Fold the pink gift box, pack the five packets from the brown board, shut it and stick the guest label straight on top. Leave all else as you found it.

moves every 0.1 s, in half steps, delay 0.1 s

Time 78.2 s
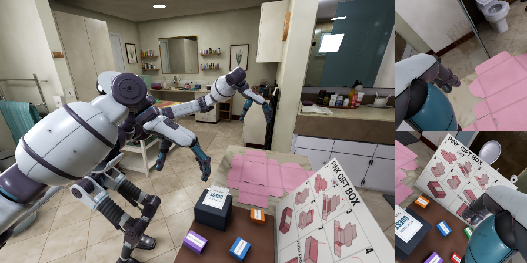C522 R483575357499600500596501472119t521486652i530630654m506630655e379581308 L576580479499600500404499527119t522514652i530370654m506370654e512580580

hold
R500498500 L500496500
R500490500e507500500 L498490501e503504493
R498478501e510494500 L498478501e505506487
R498470501e513486501 L500468500e505500482
R498462501e511478502 L500460500e504486481
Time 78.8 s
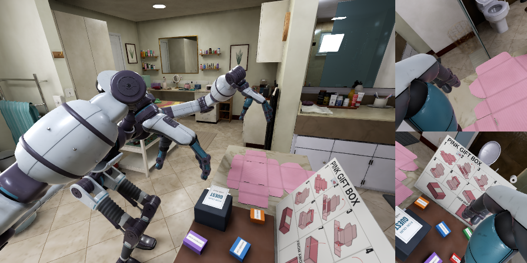C522 R483573357500600500596500472119t521486652i530630654m506630655e380580308 L575578479499600500404499527119t522514652i530370654m506370654e513581578

R500452500e511470502 L499450498e500476486
R500446500e514466503 L498446501e500472483
R500440500e517464503 L498442501e500466483
R500444500499500498500e512462504 L500444500e500464483
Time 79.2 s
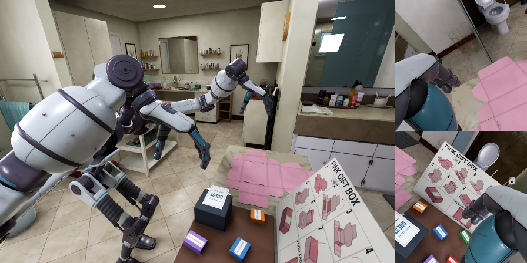C522 R483564358500600500596500472119t521486652i530630654m506630655e383575308 L575568479499600500404499527119t522514652i530370654m506370654e513577575

R500448500e509462503 L500450500e498464487
R498452501e507460503 L499450498501500497500e498464489
R498448501e508458504 L499448498e498460489
R500448500e507456503 L500448500e498460489
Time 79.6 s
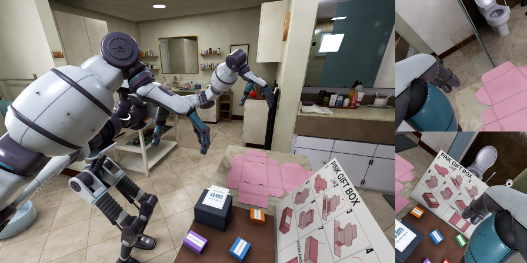C522 R483552358500600500596500472119t521486652i530630654m506630655e385565309 L575556479500600500404500527119t522514652i530370654m506370654e513567571

R500448500e507456503 L500450500e498460489
R500454500e504460502 L501454502e497462492
R500460500e502464503 L500458500e497464492
R500458500e502462503 L500456500e497462492
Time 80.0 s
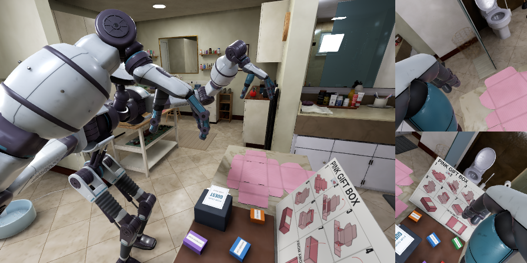C522 R483543358500600500596500472119t521486652i530630654m506630655e386559310 L575547479501600500404500527119t522514652i530370654m506370654e512561570

R500458500e499462503 L499458498e495464493
R498456501e499460503 L500456500e495462493
R498456501e499460503 L500456500e495462493
R500460500e499464503 L498458501e495464493
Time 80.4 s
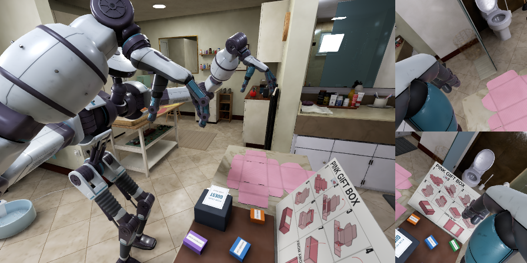C522 R483533358500600500596500473119t521486652i530630654m506630655e387549310 L575537479501600500404500527119t522514652i530370654m506370654e511552568

R499462498e498464504 L498460501e494466495
R500458500e495460503 L500456500e492462496
R498458501e495458503 L500456500e491460494
R498454501e496458505 L497456499e491460494
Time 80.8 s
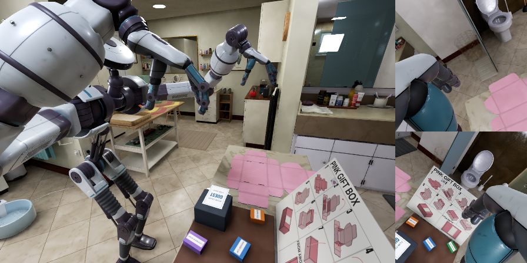C522 R483526358500600500596500473119t521486652i530630654m506630655e386543311 L575529479501600500404501527119t522514652i530370654m506370654e510546567

R500454500e495458506 L497454499e488460494
R500454500e492454506 L500454500e487456495
R500456500e490454507 L500456500e485458493
R500458500e488454508 L500458500e484460491
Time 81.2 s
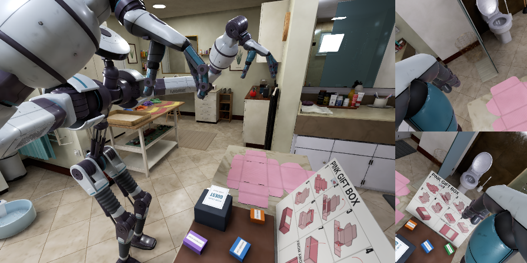C522 R482516358500600500596500473119t521486652i530630654m506630655e385532312 L575519479501600500404501527119t522514652i530370654m506370654e508535565

R500462500e488456508 L502464499e482462491
R502468499e484456509 L503472498e478464493
R504480499e484466509 L504484499e480476492
Re492482506 L504498499501500502500e488494489
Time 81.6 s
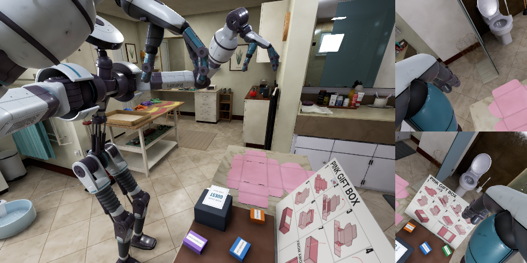C522 R482509358500600500596500472119t521486652i530630654m506630655e383525313 L575513479501600500404501527119t522514652i530370654m506370654e505530564

R506504498501500502500 L504508499e496508488
R506506498 L503510498
hold
R498494501
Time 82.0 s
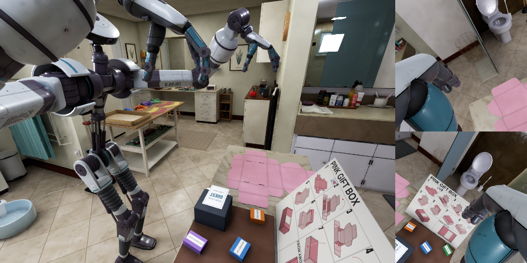C522 R483510357499600500596501473119t521486652i530630654m506630655e382523314 L575515479499600501404499527119t522514652i530370654m506370654e503530562

hold
L497494502
B500502499
B500507497
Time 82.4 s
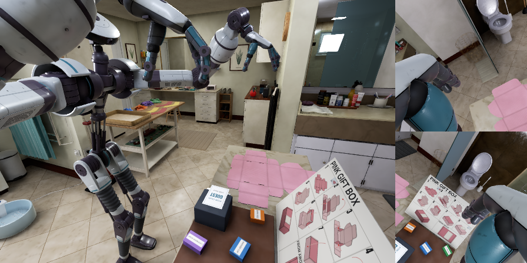C522 R483509358499600500596501473119t521486652i530630654m506630655e382523314 L575513479500600501404500527119t522514652i530370654m506370654e503530562

L503500501498500501500 B501514493
B502521490
B503527487
B503532485
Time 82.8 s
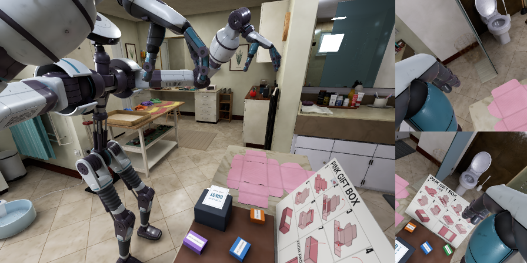C522 R483509359499600500596501471119t521486652i530630654m506630655e381523318 L577514479499600500404499529119t522514652i530370654m506370654e506530564

B503536483
B503537482
B503536482
B503533484
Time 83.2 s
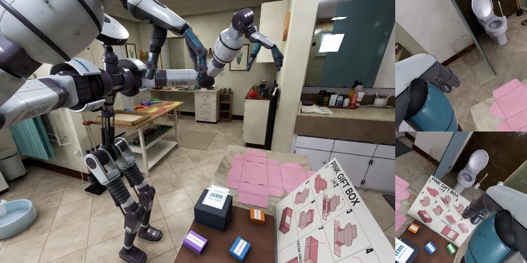C522 R482509369499600500594501466119t521486652i530630654m506630655e378523334 L582514484499600500406499533119t522514652i530370654m506370654e517530572

B502529486
B502523489
B501516492
B501508496
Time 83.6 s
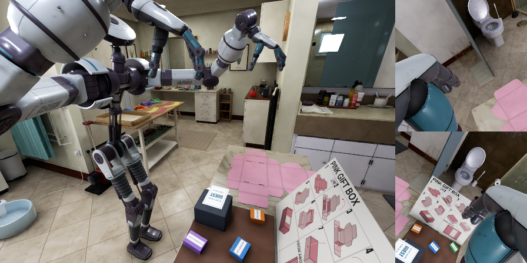C522 R482509375499600500593501463119t521486652i530630654m506630655e376523343 L586514487499600500407499537119t522514652i530370654m506370654e523530576

hold
hold
hold
hold
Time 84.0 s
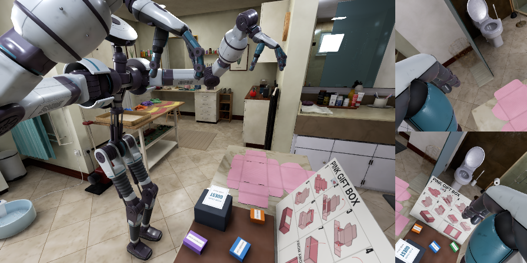C522 R481509375499600500593501462119t521486652i530630654m506630655e376523343 L586514486499600500407499537119t522514652i530370654m506370654e524530576

hold
hold
Li499500500m500502500
Li497500500m500524498
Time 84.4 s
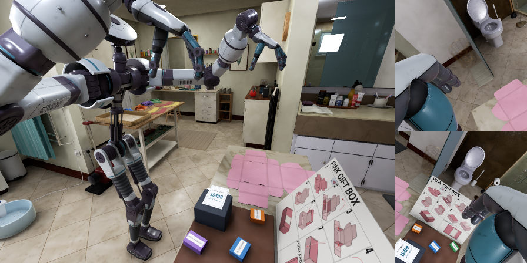C522 R482509376499600500593501462119t521486652i530630654m506630655e376523343 L586514486499600500407499537119t522514652i530370654m506370654e523530576

Li495500500m500554482
L499500498i494500499m502565454
Li495500499m503546449
Li497498499m502519465
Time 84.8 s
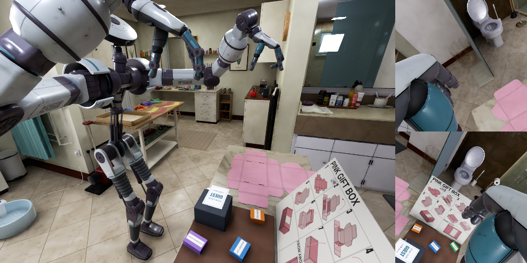C522 R481509375499600500593501462119t521486652i530630654m506630655e376523343 L586514486499600500407499537094t522514652i525372654m506427633e523530576

hold
Lm500502492
Lm500500494
Ri499500500m500498500
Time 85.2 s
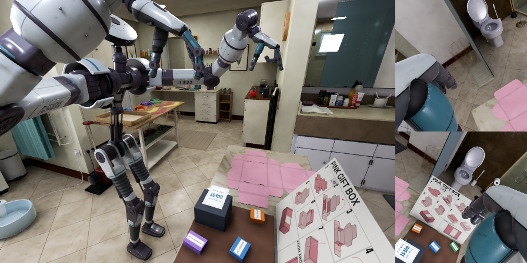C522 R481509375499600500593501462119t521486652i530630654m506630655e376523343 L586514486499600500407499537085t522514652i522371653m508446597e523530576

R500500500i497500500m500476498
Ri494500500m501446482
Ri493500499m502435454
Rm502454449
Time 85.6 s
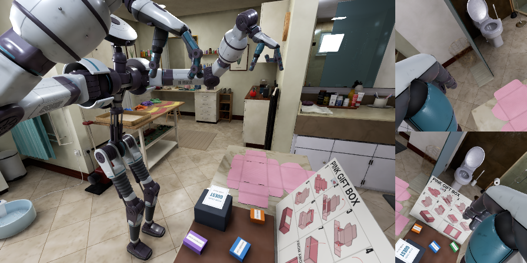C522 R481509375499600500593501462108t521486652i527630653m506600650e376523343 L586514486499600500407499537086t522514652i522370653m508445593e523530576

Rm502481465
hold
Rm500498492
Rm500500494
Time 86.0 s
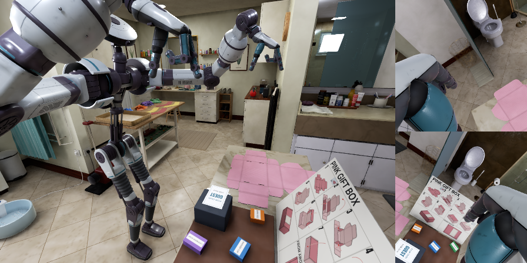C522 R481509375499600500593501462084t521486652i522626654m508555599e376523343 L586514486499600500407499537086t522514652i522370653m508445593e523530576

Rm500500496
R502502503503500501500
R504504509507500500500
R507508514512498499500
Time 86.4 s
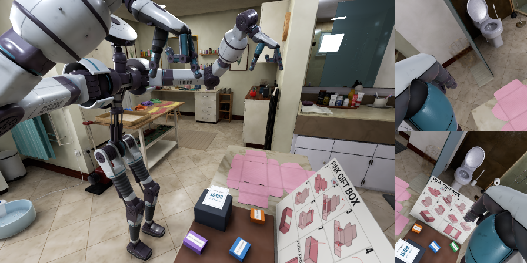C522 R482509376499600501593501462084t521486652i522626654m508554593e377523343 L586514486499600500407499537086t522514652i522370653m508445593e523530576

R512512521514498500500
R514514527519498499500
R517516535523498499500
R518516541529498500500
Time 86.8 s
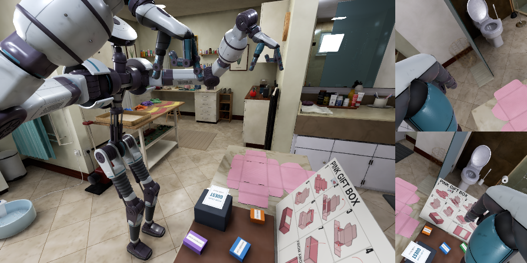C522 R484511380500599510593504463084t521486652i522626654m508554593e378525343 L586514486499600500407499537086t522514652i522370653m508445593e523530576

R518518548534500501500
R519518552540500502500
R520514557546500503500
R520510561551502504500e506522501
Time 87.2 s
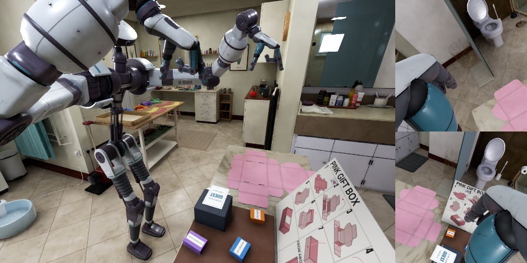C522 R488515392499593535593514466084t521486652i522626654m508554593e380530344 L586514486499600500407499537086t522514652i522370653m508445593e523530576

R520506564555502506500
R518502565559504508500
R517494564564506512500
R518488561569506516500
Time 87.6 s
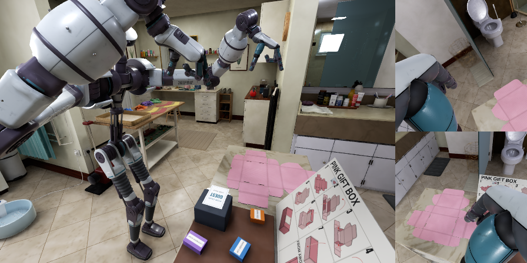C522 R491515406496574567591530472084t521486652i522626654m508554593e382535344 L586513486499600500407500537086t522514652i522370653m508445593e524530576

R519480555574508519500
R520472550579508523500
R521464537583510528500
R524458525586510533500e501544509
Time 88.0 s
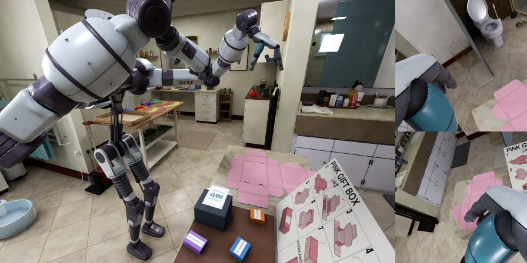C522 R495508418493531595584553489084t521486652i522625654m508554593e384544346 L586514486499600500407499537086t522514652i522370653m508445593e524530576

R526454509587510538500
R530452491590510542500
R537458472593508547500
R545462452598506551500
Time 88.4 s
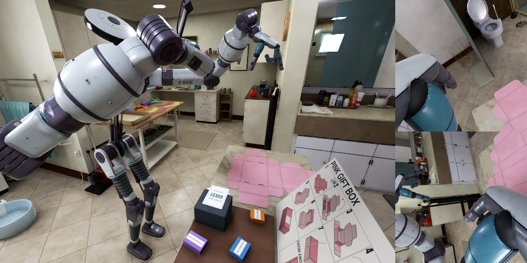C522 R500498420498479598570570516084t521486652i522625654m508554593e384551347 L586513486499600500407499537086t522514652i522370653m508445593e523530576

R550472432599504556500
R556482415600502557500
R561496402604500559500
R567514393607496560500e496562522
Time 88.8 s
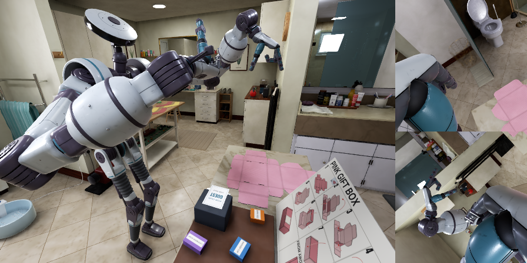C522 R512489404524422558541563566084t521486652i522625654m508554593e384565352 L586514486499600500407499537086t522514652i522370653m508445593e524530576

R574532386610494560500e500560524
R583552387612490561500
R590574394615486561500
R596596410618482562500
